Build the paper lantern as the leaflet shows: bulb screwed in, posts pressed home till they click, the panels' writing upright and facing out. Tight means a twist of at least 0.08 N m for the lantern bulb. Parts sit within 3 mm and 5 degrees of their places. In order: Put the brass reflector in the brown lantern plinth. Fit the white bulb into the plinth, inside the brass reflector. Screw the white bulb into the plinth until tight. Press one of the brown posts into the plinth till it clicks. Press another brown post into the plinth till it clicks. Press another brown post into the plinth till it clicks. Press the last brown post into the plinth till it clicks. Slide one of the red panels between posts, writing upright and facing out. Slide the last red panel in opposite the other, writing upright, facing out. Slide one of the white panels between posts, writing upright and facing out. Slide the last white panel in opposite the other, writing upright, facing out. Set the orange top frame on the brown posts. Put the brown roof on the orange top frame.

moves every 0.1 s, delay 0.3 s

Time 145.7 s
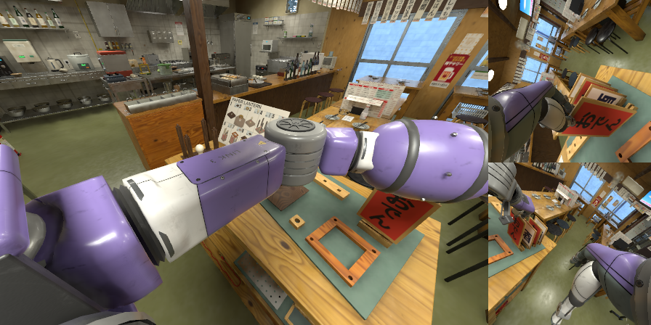C536 R625549237500600500565500576096t515488623i521606624m504606625r487607622e598530150 L605576320481586547412506452000t515457624i524446625m506445625r490458556e520536308 E540537

Lt508454467i493526485m498524484r500499500 B491528481
B490529481
B490530480
B489532479
B489533478
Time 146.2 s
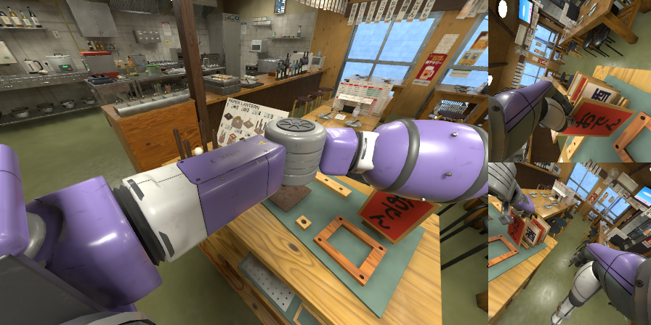C536 R625549237500600500565500576096t515488623i521606624m504606625r487607622e598530150 L605576320481586547412506452000t515457624i524446625m506445624r490457556e520536308 E540537

B489533478
B489534477
B488536476
B488537476
B487538475
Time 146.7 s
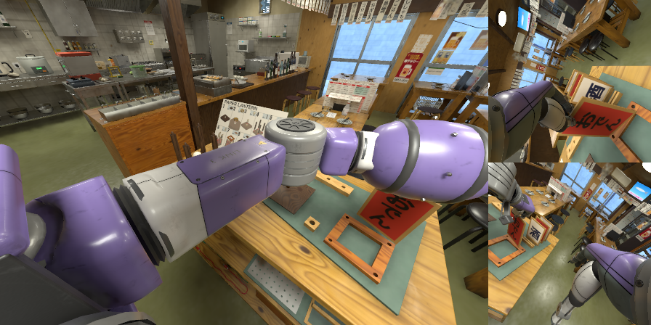C536 R625549237500600500565500576096t515488623i521606624m504606625r487607622e596530150 L605576320481586547412506452000t515457624i524446625m507445624r490457556e519536308 E540537

B487538475
B487539473
B487540473
B487540473
B487540473
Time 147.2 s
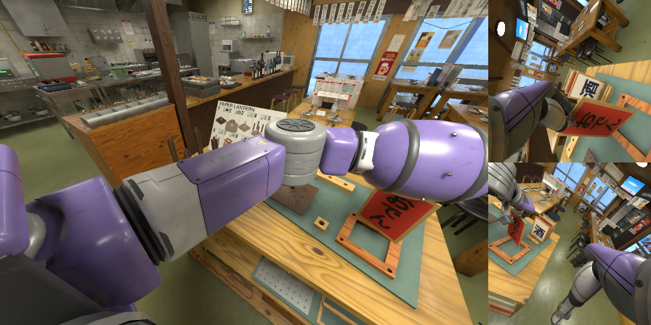C536 R625549237500600500565500576096t515488623i521606624m504606625r487607622e595530150 L605576320481586547412506452000t515457624i524446625m507445624r490457556e518536308 E540537

B486541473
B486542472
B486543472
B486543471
B486543472
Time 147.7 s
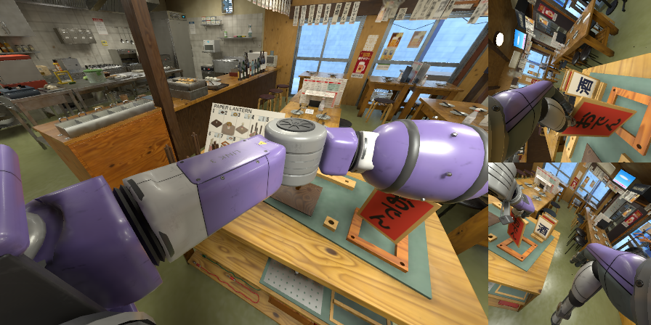C536 R625549237500600500565500576096t515488623i521606624m504606625r487607622e598530150 L605576320481586547412506452000t515457624i524446625m507445624r490457556e519536307 E540537

B486543471
B486543471
B486543472
B486543472
B486543472
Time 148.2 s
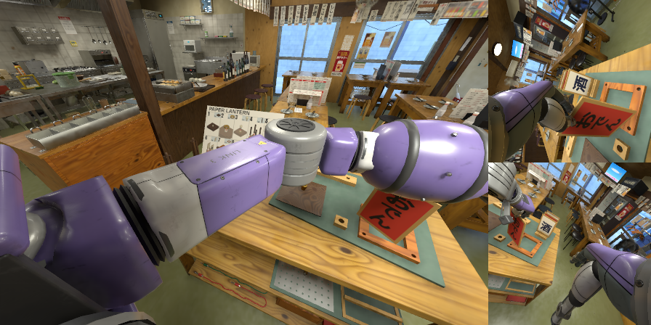C536 R625549237500600500565500576096t515488623i521606624m504606625r487607622e598530150 L605576320481586547412506452000t515457624i524446625m507445624r490457556e519536307 E540537

B486542472
B486541472
B486542472
B486541472
Lt508455468 B486542472
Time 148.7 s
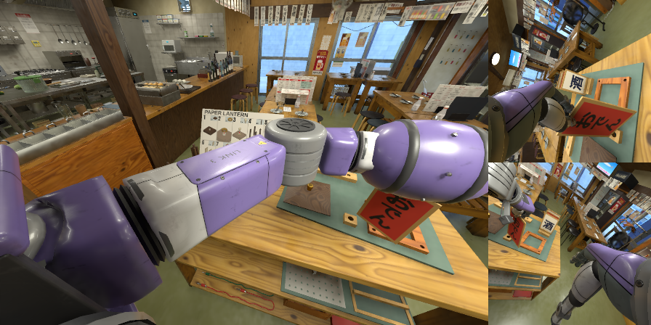C536 R625549237500600500565500576096t515488623i521606624m504606625r487607622e598530150 L605576320481586547412506452000t515457624i524446625m507445624r490457556e520536307 E540537

B487540473
B487541473
B487539474
B487539474
B487537475
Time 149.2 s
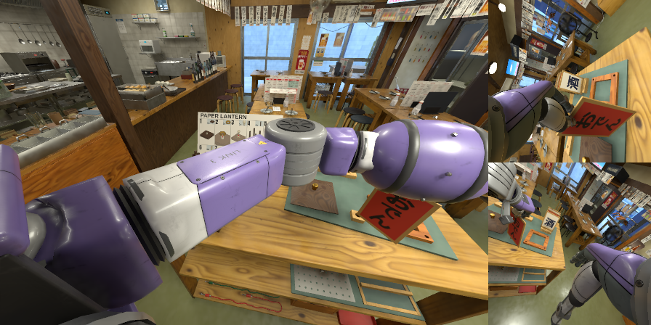C536 R625549237500600500565500576096t515488623i521606624m504606625r487607622e598530150 L605576320481586547412506452000t515457624i524446625m507445624r490457556e520536307 E540537

B488537476
B488535477
B488535477
B489534477
B489533478
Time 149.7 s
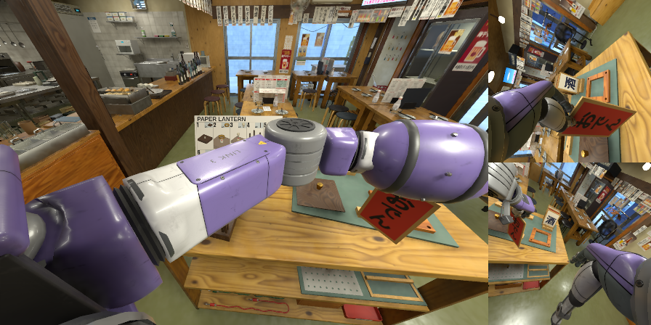C536 R625549237500600500565500576096t515488623i521606624m504606625r487607622e596530150 L605576320481586547412506452000t515457624i524446625m507445624r490457556e519536308 E540537

B490531479
B490530480
B490529481
B490527482
B491526482
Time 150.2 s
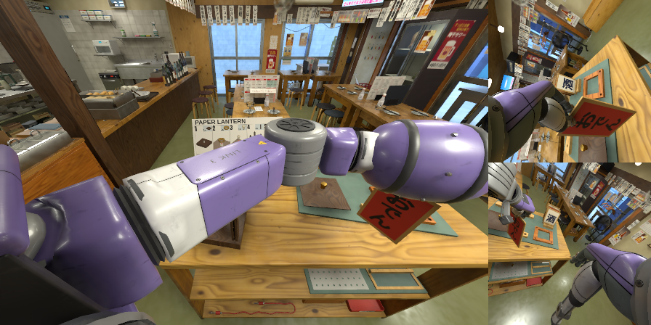C536 R625549237500600500565500576096t515488623i521606624m504606625r487607622e598530150 L605576320481586547412506452000t515457624i524446625m507445624r490457556e520536307 E540537

B492525483
B492524484
B492523485
B493521486
B494518488
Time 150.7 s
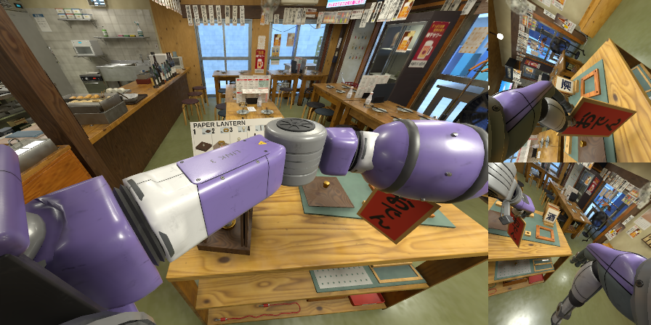C536 R625549237500600500565500576096t515488623i521606624m504606625r487607622e598530150 L605576320481586547412506452000t515457624i524446625m507445624r490457556e520536307 E540537

B494517489
B494516489
B495515490
B496513491
B496511493
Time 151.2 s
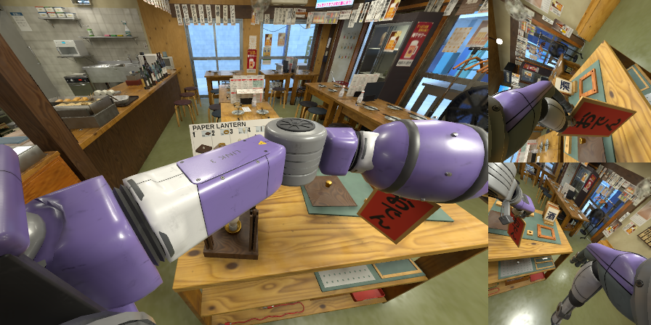C536 R625549237500600500565500576096t515488623i521606624m504606625r487607622e598530150 L605576320481586547412506452000t515457624i524446625m507445624r490457556e520536307 E540537

B497509494
B497507495
B498505496
B499504497
hold
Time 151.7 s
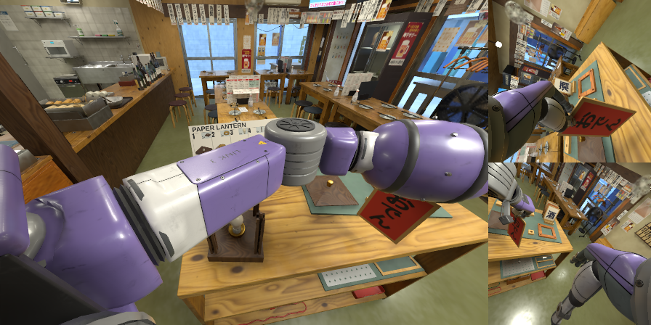C536 R625549237500600500565500576096t515488623i521606624m504606625r487607622e598530150 L605576320481586547412506452000t515457624i524446625m507445624r490457556e520536307 E540537

hold
hold
hold
hold
hold
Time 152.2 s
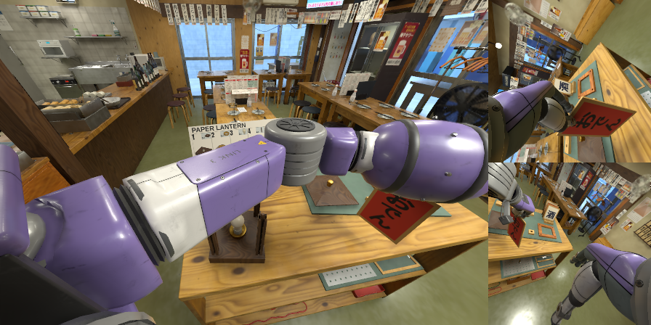C536 R625549237500600500565500576096t515488623i521606624m504606625r487607622e598530150 L605576320481586547412506452000t515457624i524446625m507445624r490457556e520536307 E540537

L491499502500504500500
L481498503500509500500
L470496506500514500500
L464494507500517500500
L461492507499518500500
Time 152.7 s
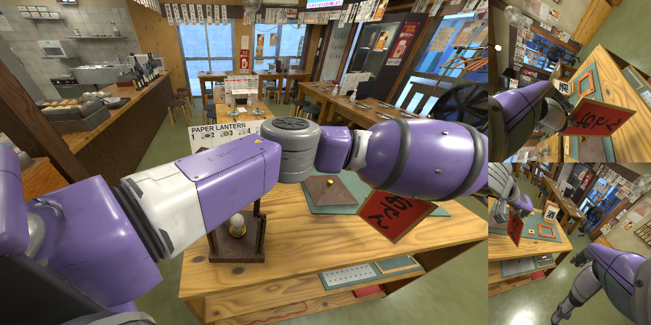C536 R625549237500600500565500576096t515488623i521606624m504606625r487607622e598530150 L601575321484586548410507458000t515457624i524446625m507445624r490457556e515537312 E540537

L461490507499519500500e448495530
L462487506500519500500
L462486506500519501500
L462485507499519501500
L463484508499518500500t507455469
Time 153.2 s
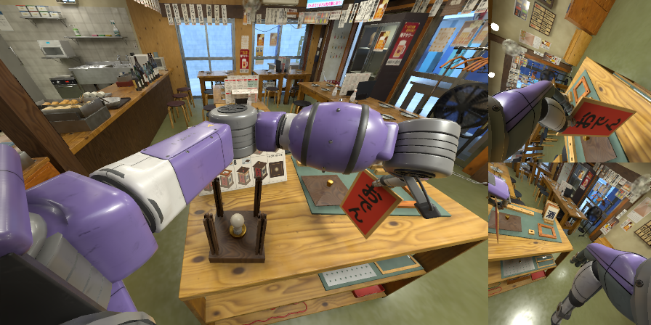C536 R625549237500600500565500576096t515488623i521606624m504606625r487607622e598531150 L584571324499586550401507486000t515457624i524446625m507445624r490457556e495537327 E540537

L463483508499519500500
L463483507500519500500
L464482507500519500500
L464481508499519501500
L465481508499520501500
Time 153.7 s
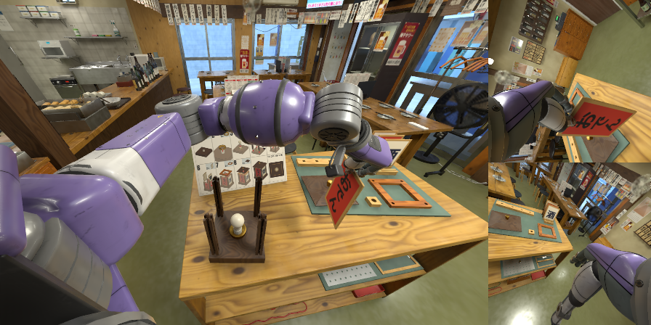C536 R626549237500600500565500576096t515488623i521606624m504606625r487607622e598530150 L564563328518586548403507523000t515457624i524446625m507445624r490457556e462534335 E540537

L465481508499519500500
L466481508499519500500
L466480508500519500500
L466480508500519500500
L465480508499519501500
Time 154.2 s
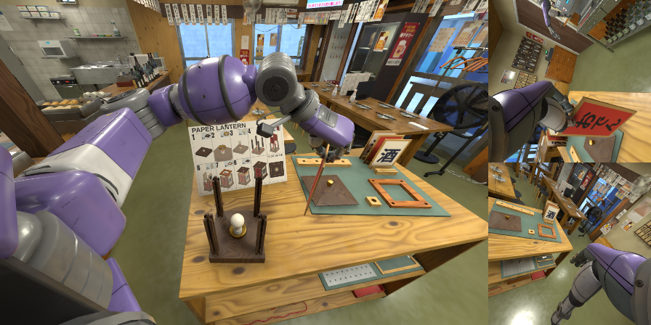C536 R626549237500600500565500576096t515488623i521606624m504606625r487607622e598530150 L547554331531586540415507551000t515457624i524446625m507445624r490457556e444532333 E540537

L465481508499519501500e484496494
L466480508499519500500e488494495
L467481508499519500500
L466480509500519500500
L465481509500520501500
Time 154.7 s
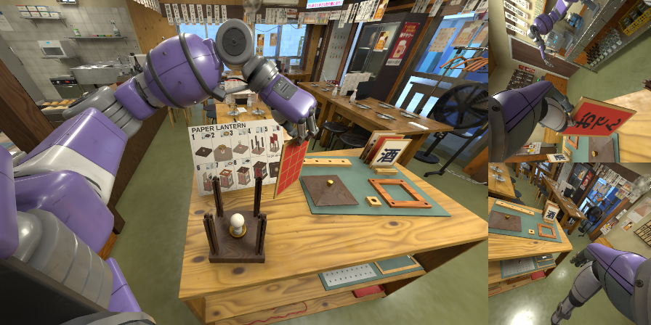C536 R625549237500600500565500576096t515488623i521606624m504606625r487607622e598530150 L528542335543586525440507579000t515457624i524446625m507445624r490457556e430530328 E540537

L465481509499519501500
L465483508499519501500
L464484509500519500500
L466488508500518501500
L467492508500517501500
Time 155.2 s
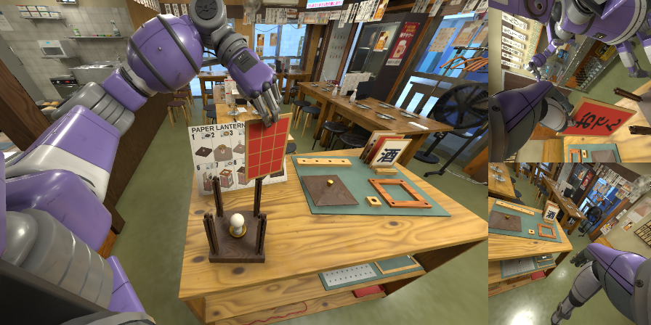C536 R625549237500600500565500576096t515488623i521606624m504606625r487607622e598530150 L510533338550586509470508595000t515457624i524446625m507445624r490457556e428528328 E540537

L475501507499515501500
L482509505499512501500
L491516503500508501500e499502500
L497517502500504501500e497502499
L499512500500502501500
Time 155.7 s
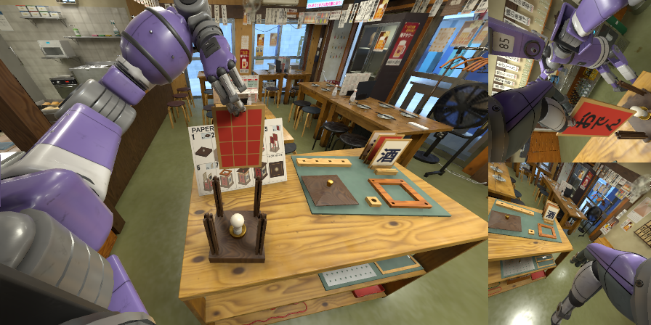C536 R625549237500600500565500576096t515488623i521606624m504606625r487607622e598530150 L496530341550586495496508600000t515457624i524446625m507445624r490457556e429528328 E540537

hold
L500500500t507456470m498525484
hold
hold
L500501500
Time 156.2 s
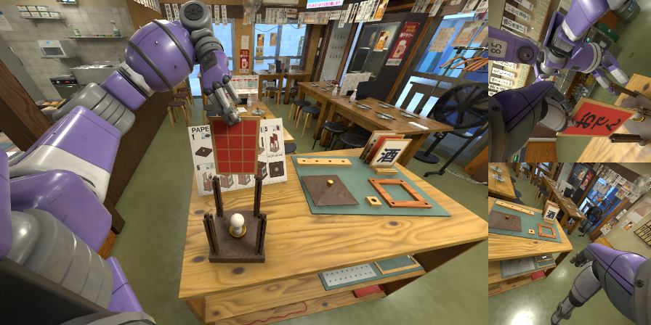C536 R625549237500600500565500576096t515488623i521606624m504606625r487607622e598530150 L494536342549587492502508600000t515457624i524446625m507445624r490457556e428529328 E540537

L500503500
L500505500
L500505500
L500505500
L500505500
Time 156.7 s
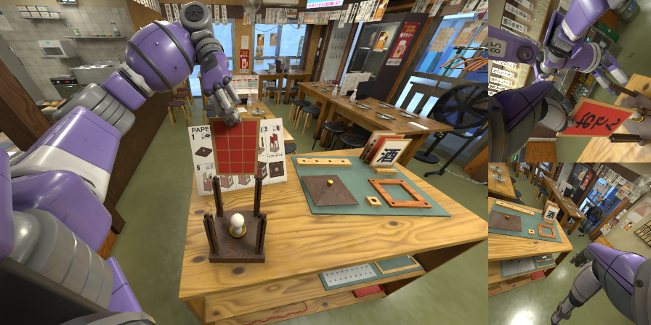C536 R625549237500600500565500576096t515488623i521606624m504606625r487607622e598530150 L494537342549587492502508600000t515458624i524446625m506445624r490457556e428530328 E540537

L500505500
L500505500
L500505500
L500505500
L500505500
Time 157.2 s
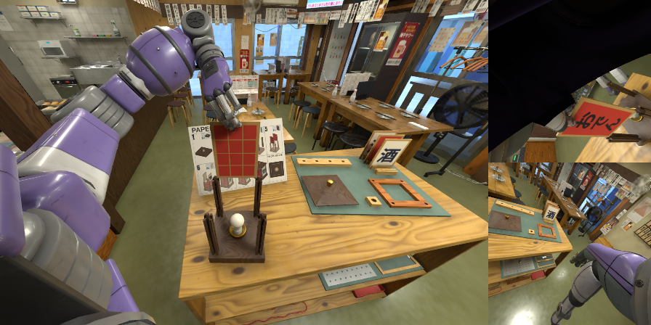C536 R625549237500600500565500576096t515488623i521606624m504606625r487607622e598530150 L494539342549587492502508600000t515458624i524446625m506445624r490457556e427530328 E540537

L500505499
L500505499
L500505500
L500504500
L499502500
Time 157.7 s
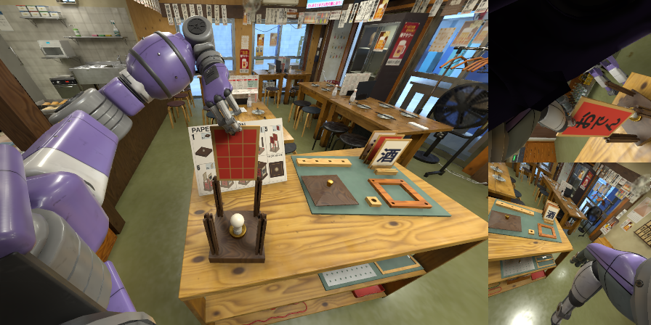C536 R625549237500600500565500576096t515488623i521606624m504606625r487607622e598530150 L494542341549587492502508600000t515458624i524446625m506445624r490457556e426531327 E540537

hold
hold
hold
L500512500
L500525500
L500535500
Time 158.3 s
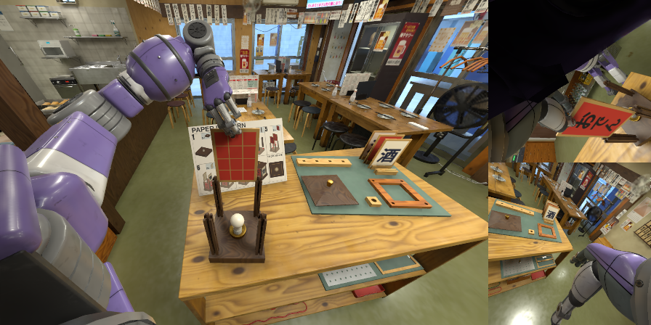C536 R625549237500600500565500576096t515488623i521606624m504606625r487607622e598530150 L494543342549587492502508600000t515458624i524446625m506445625r490457556e426532327 E540537

L500537500
L500539500
L500539500
L500539500e495504497
L500539500
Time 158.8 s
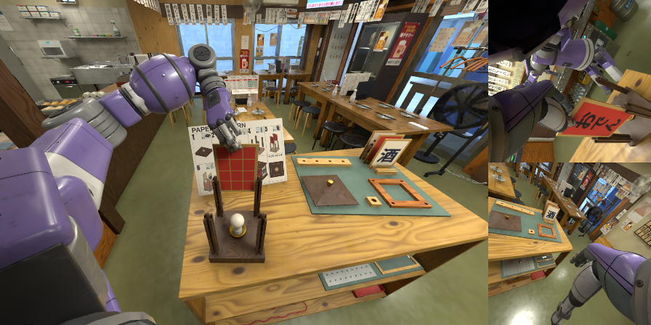C536 R625549237500600500565500576096t515488623i521606624m504606625r487607622e598530150 L494558341549587492502508600000t515458624i524446625m506445625r490457556e422536325 E540537

L500537500
L500536500
L500529500
L500521500
L500511500
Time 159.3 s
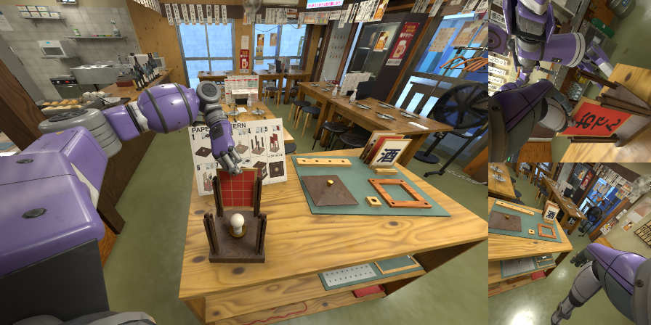C536 R625549237500600500565500576096t515488623i521606624m504606625r487607622e598530150 L494579342549587492502508600000t515458624i524446625m506445625r490457556e420539323 E540537

hold
hold
hold
hold
Lt503475489i497514494m500513493
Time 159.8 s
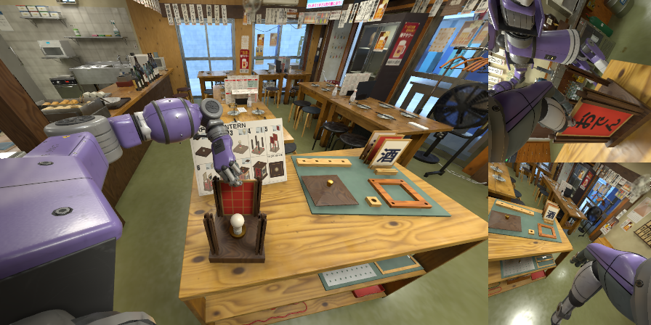C536 R625549237500600500565500576096t515488623i521606624m504606625r487607622e598530150 L494586342549587492502508600000t515458624i524446625m506445625r490457556e420541323 E540537

Lt499500500i500501500m500501500
Lt500501500i500499500m499499500
Lt500501499i499498500m498498500
Lt500500499i499498500m499498500
Lt500501499i500497499m500498499
L500500499t500509500i500493500m500492500r500502504
Lm501493500r500501505
